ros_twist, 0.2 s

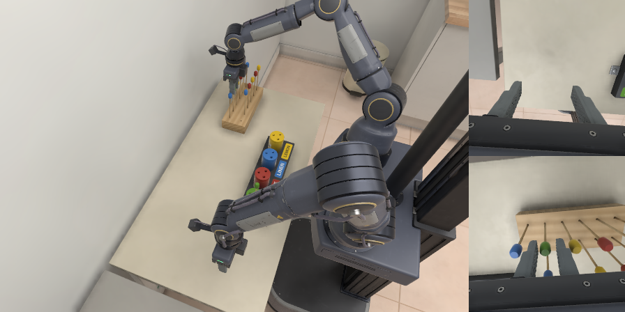R 575 -272 168, 0 0 -100, 0 -100 0, 25. L 360 343 147, 0 0 -100, 0 -100 0, 70. Base. Camera 252 635 1023, 19 -56 -80, -94 -35 2

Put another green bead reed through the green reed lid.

right_twist: {linear: {x: -0.003, y: 0.006, z: -0.001}, angular: {x: 0.00, y: 0.00, z: 0.00}}
right_gripper: {position: 0.025}
left_twist: {linear: {x: 0.000, y: 0.000, z: 0.000}, angular: {x: 0.00, y: 0.00, z: 0.00}}
left_gripper: {position: 0.070}
cmd_vel: {linear: {x: 0.000, y: 0.000}, angular: {z: 0.00}}
